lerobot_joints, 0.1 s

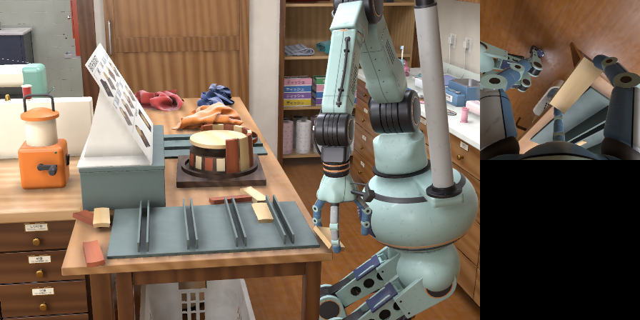R joints -59 24 114 -8 40 56, 180 380 24, -10 -1 -100, 98 16 -10, 114, tips 0 -59 148, 59 29 148, -62 31 148. Torso joints 180. Base. Camera 464 1737 633, -4 -95 -30, -100 4 0
{"j1.pos": -59.2, "j2.pos": 23.7, "j3.pos": 114.2, "j4.pos": -7.5, "j5.pos": 40.1, "j6.pos": 55.7, "grip.pos": 80, "thumb_x.pos": 0.0, "thumb_y.pos": -59.5, "thumb_z.pos": 148.3, "index_x.pos": 59.4, "index_y.pos": 28.7, "index_z.pos": 147.6, "middle_x.pos": -61.9, "middle_y.pos": 30.6, "middle_z.pos": 147.6, "t1.pos": 180.0, "forward.pos": 0.0, "left.pos": 0.0, "turn_left.pos": 0.0}

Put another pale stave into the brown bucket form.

{"j1.pos": -58.1, "j2.pos": 21.2, "j3.pos": 114.0, "j4.pos": -7.0, "j5.pos": 42.6, "j6.pos": 54.1, "grip.pos": 70, "thumb_x.pos": 0.0, "thumb_y.pos": -59.6, "thumb_z.pos": 148.3, "index_x.pos": 45.0, "index_y.pos": 26.2, "index_z.pos": 148.7, "middle_x.pos": -46.3, "middle_y.pos": 27.1, "middle_z.pos": 149.4, "t1.pos": 180.0, "forward.pos": -0.1, "left.pos": 0.2, "turn_left.pos": 0.0}
